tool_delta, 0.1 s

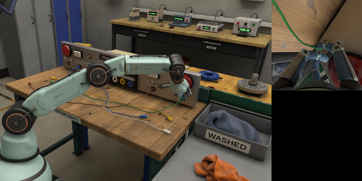R 261 560 1130, 27 87 40, 50 -49 72, 15, tips 0 24 114, 11 2 143, -12 3 143. Base. Camera 1485, 2 42 91, 100 -4 0

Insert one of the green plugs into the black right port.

R507498512500500501485t500501501i485499492m515498492
